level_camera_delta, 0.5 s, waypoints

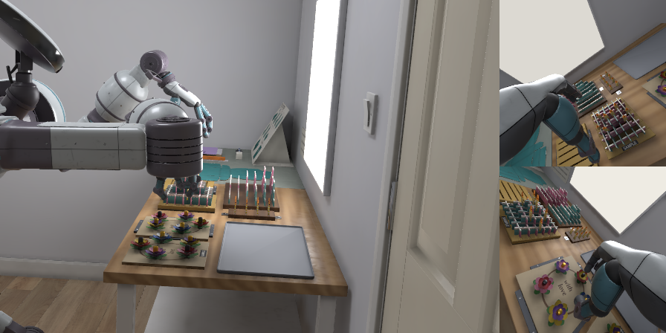R -180 433 1805, 0 100 1, 84 0 54, 38, tips 21 18 143, 22 99 144, 9 54 92. L -199 297 2175, 0 100 0, -100 0 2, 119, tips 21 14 152, 30 -130 154, 6 -130 154. Camera 538, 1 18 98, 100 -7 0

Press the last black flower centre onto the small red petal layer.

R559478430500500500501t501499500i500500501m500500500 L500500500500500500500
